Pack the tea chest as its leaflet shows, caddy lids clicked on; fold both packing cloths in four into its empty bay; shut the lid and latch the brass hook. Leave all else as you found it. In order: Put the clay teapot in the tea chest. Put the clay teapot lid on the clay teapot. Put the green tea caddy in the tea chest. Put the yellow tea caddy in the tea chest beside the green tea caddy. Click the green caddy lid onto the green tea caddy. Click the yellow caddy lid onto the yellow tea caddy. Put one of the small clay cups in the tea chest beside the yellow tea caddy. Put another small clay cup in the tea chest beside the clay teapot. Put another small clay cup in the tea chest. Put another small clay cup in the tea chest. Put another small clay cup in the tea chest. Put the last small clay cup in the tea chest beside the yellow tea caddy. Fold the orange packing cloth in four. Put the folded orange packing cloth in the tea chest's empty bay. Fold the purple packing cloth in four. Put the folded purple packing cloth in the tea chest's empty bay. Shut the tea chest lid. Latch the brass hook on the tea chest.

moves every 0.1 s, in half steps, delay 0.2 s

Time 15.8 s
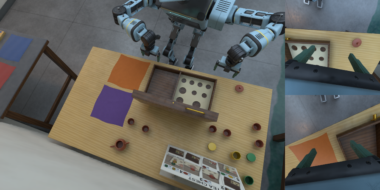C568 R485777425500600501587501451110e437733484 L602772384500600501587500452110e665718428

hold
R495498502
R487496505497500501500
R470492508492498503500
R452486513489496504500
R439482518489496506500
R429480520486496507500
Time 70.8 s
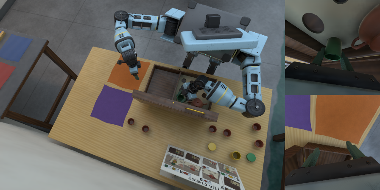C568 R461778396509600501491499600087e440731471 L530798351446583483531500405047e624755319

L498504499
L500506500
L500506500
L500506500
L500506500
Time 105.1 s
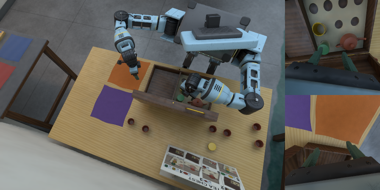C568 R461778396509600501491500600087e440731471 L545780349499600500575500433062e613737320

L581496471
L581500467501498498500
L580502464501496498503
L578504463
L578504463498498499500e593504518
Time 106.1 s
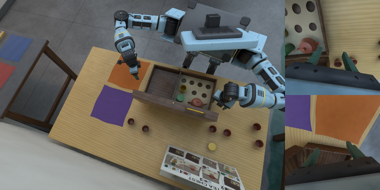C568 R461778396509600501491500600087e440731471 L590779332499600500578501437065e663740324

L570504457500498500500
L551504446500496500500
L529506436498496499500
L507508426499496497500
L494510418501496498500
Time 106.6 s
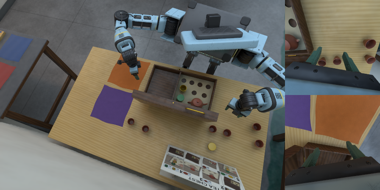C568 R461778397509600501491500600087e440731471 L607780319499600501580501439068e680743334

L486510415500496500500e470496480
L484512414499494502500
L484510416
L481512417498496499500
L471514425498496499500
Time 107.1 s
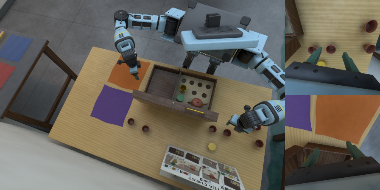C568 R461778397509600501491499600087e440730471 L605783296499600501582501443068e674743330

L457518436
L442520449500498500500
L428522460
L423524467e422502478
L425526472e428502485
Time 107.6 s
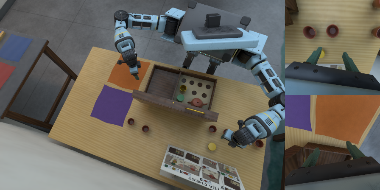C568 R461778396509600501491499600087e440730471 L594788278500600501583501445068e658745322

L439530479e441508490
L456532486e455508493
L473528492e475510497
L486518498
L494508499
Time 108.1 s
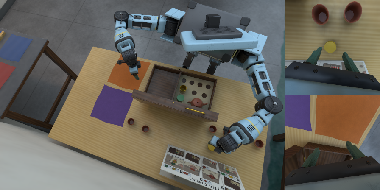C568 R461778397509600502491499600087e440731471 L579796272500600501583500445068e640747318

hold
L499500502
hold
L500502500
L500508500
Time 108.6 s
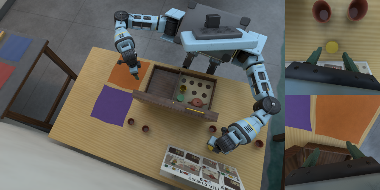C568 R461778396509600501491499600087e440731471 L577798272500600500583500445068e639748318

L499516502
L498526504
L497534503
L497534501
L499528502
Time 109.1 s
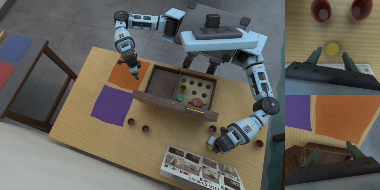C568 R461778397509600501491499600087e440731471 L577802273500600500583500445068e639750318

L500520500
L500514500
hold
hold
L500500500500502500460
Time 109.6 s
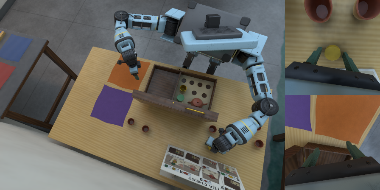C568 R461778396509600501491499600087e440731471 L577808273500600500583500445068e639753318

L500500500500502500460
L500500500500500500460
L500500500500500500460
L500500500500500500490
L500500500500500500490
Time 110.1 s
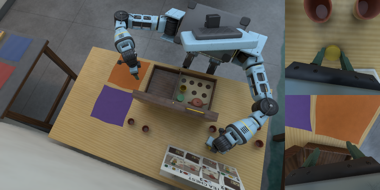C568 R461778396509600501491499600087e440731471 L577808273500600500583500444047e639753318

L500500500500500500490
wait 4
L500492500
L501482498
L503468499
L506458501
L514452502
L524452505e523474502
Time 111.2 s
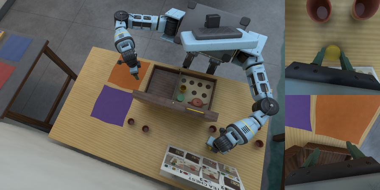C568 R461778396509600501491499600087e440731471 L577804273500600500583500444046e639752318

L543458513e547476508
L560462519498502499500
L571466522
L574468525500502500500
L572470531500504500500
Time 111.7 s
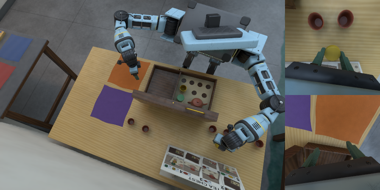C568 R461778396509600501491500600087e440730471 L586792275500600499583500444046e649746320

L565472536501504498500
L550478549
L534484564501502498500
L522488576501504498500
L517490583502504501500e544492524
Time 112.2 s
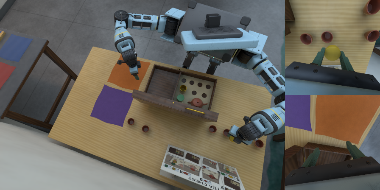C568 R461778396509600501491499600087e440731471 L604784285500600499581500442046e668744326

L515492584502504501500e542492528
L514490585500504500500
L512490585500504500500
L510496584503504499500
L496494577503506499500
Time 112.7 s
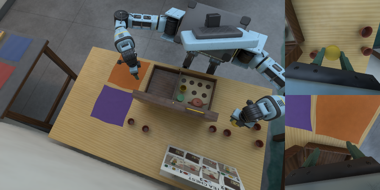C568 R461778396509600501491500600087e440730471 L609781307500600498579499438046e680743333

L478494571
L458496562502506501500
L440498554502506501500e452488465
L431498550500506500500
L429496549500506500500
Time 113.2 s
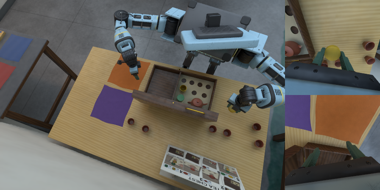C568 R461778397509600501491499600087e440730471 L607780326500600499576499436046e680743334

L428498551502508501500
L428500551502508501500
L429498549499506502500
L429498549499506502500e410486476
L428498551502506501500e407484482
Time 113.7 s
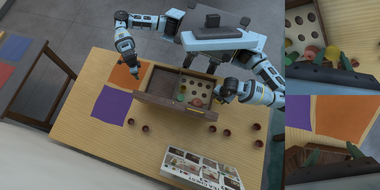C568 R461778396509600501491499600087e440731471 L587779342501600500572499430046e659740323

L429498549502506501500e409486487
L428502546502506501500e406488494
L425508545
L422510541499504502500
L423512538499504502500
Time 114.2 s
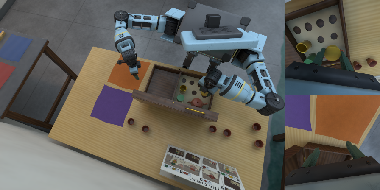C568 R461778396509600501491499600087e440731471 L569779354500600500568500427046e633736319

L426512537502504501500
L429514536
L438518531
L452522524499502502500
L471526515
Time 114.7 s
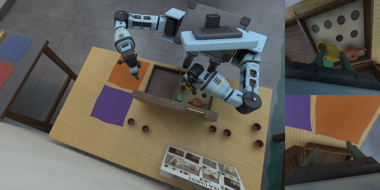C568 R461778396509600501491499600087e440731471 L546782366501600500565500424046e609736322

L484526506
L493520501
L498512499
L500506500
hold
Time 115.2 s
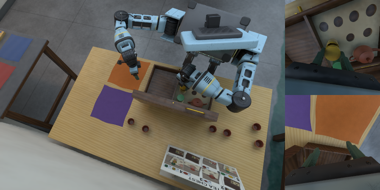C568 R461778396509600501491499600087e440731471 L539789369500600500565500424046e601740324

hold
hold
L502504501
L502510501
L502512501
L501510503
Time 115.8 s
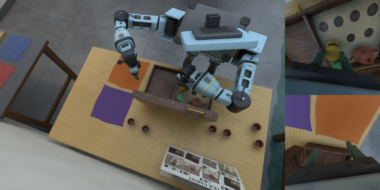C568 R461778396509600501491499600087e440731471 L539790370500600500565500424046e601740324

L501508503
L502508501
L500506500
L500506500
L500506500
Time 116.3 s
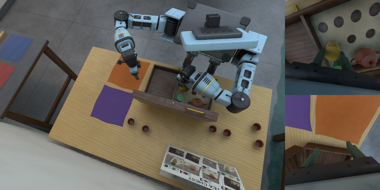C568 R461778397509600501491499600087e440731471 L539793370500600500565500424046e601742324

L500506500
L500506500
L500500500
hold
hold
hold
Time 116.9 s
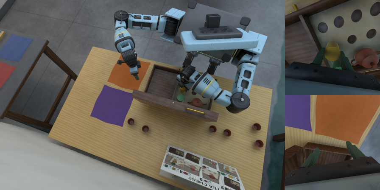C568 R461778396509600501491499600087e440731471 L539794370500600500565500424046e601743324

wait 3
L500504500
L500510500
L498514499
L500518500
L500518500
hold
L500520500
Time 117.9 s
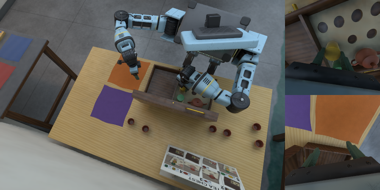C568 R461778397509600501491500600087e440731471 L539794370500600499565500424046e601743324

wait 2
L500522500
L500526500
L500528500
hold
L501530498
hold
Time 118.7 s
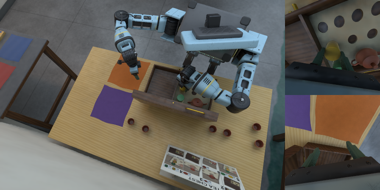C568 R461778397509600501491500600087e440731471 L539794370499600499565500424047e601743324

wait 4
L501532498
hold
hold
L499510497501500498500
L501518498
L501516498499500497500
L501512498
L501506498
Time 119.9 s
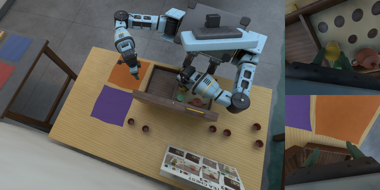C568 R461778397509600501491499600087e440731471 L539794370499600500564501424047e601744324

L501502498
L501498498
L501494498
L500494500
hold
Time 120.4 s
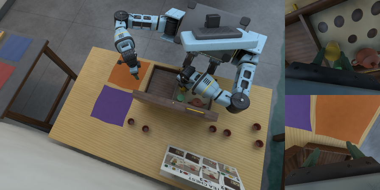C568 R461778396509600501491499600087e440731471 L539794370500600500565500424047e601744324

hold
L500502500
L500506500
hold
L500502500500500500512
hold
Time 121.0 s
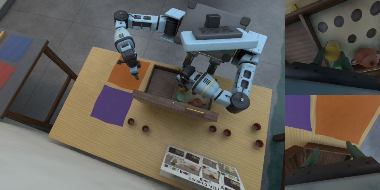C568 R461778396509600501491499600087e440731471 L539794370500600500565500424047e601743324

hold
hold
L500498500
L502492501
L502484501
L502470501
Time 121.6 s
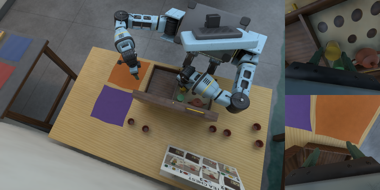C568 R461778396509600501491499600087e440731471 L539794370500600500565500424059e601743324

L504458500
L511454494500504500500
L524460487500508500500
L541470473499512502500
L558482460498518504503
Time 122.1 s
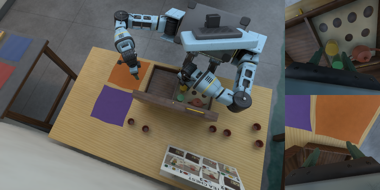C568 R461778397509600501491499600087e440731471 L540785369500600500564500423059e602739324

L567490454496522505500e589498479
L571494451496524505500e598500483
L571496451498522505500
L571498451498522505500
L572500449498522505500
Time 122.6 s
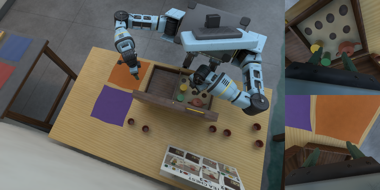C568 R461778396509600501491499600087e440731471 L556780359495600498549501413062e622738319

L573502450498522505503
L573504452498520505500
L573502452498520505500
L573502452498522505500
L573502452498522504500e601506544
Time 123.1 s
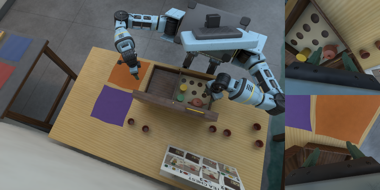C568 R461778396509600501491500600087e440731471 L574780347489599498532502405065e653743321

L571502451498522504500e594500550
L568502452498522505500
L563504450497520507500
L551504446498520508500
L524508438499522511500
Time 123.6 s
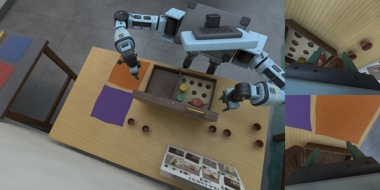C568 R461778396509600501491500600087e440731471 L595780332482598500510502400065e680745333

L497512430500522515500
L478516424501522518500
L468516421502522519500
L463516426501520516500
L462516434500518515500e464510473
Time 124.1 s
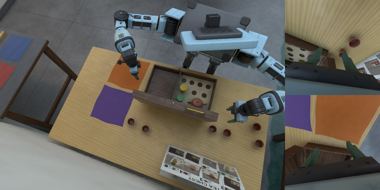C568 R461778397509600501491499600087e440731471 L600783314470595505489501401065e687747338

L458518452501514512500e467510476
L456522471501508507500e466512478
L454524485e464508477
L457522493e469510481
L468516498
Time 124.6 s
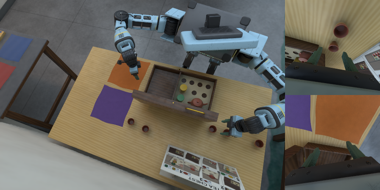C568 R461778396509600501491499600087e440731471 L589789299460591512474501403065e677751331

L478510501499500502500
hold
hold
hold
L495508502
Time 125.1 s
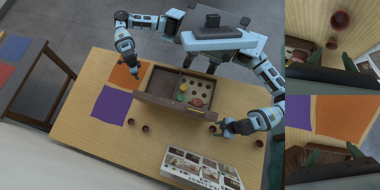C568 R461778396509600501491499600087e440731471 L582793298459591511474501403065e671753328

L489518506
L485530509
L483536508
L486536507498498499500
L489532504
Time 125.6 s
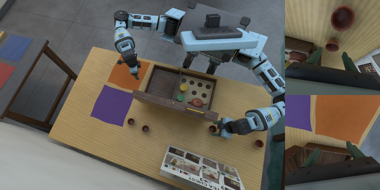C568 R461778396509600501491499600087e440731471 L579797299459591511474500403065e670754328

L495526502
L497518501
L499510502
L500504500
hold
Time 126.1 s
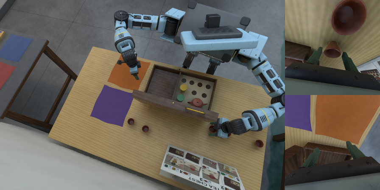C568 R461778396509600501491499600087e440731471 L577804300459591510475500403065e669757328

L500500500500500500497
L500498500
L500498500500500500497
hold
L500500500500500500497
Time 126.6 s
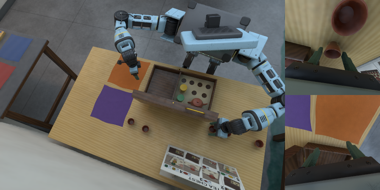C568 R461778396509600501491499600087e440731471 L577804300459591510475500403058e669758328

hold
L500500500500500500497
hold
L500500500500500500497
hold
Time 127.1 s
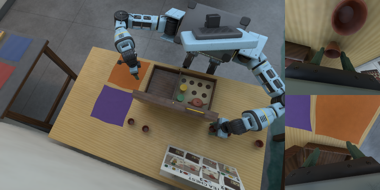C568 R461778396509600501491499600087e440731471 L577804300459591510475500403052e669758328

L500500500500500500497
hold
L500500500500500500497
hold
L500500500500500500497
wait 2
L501494498
L503486499
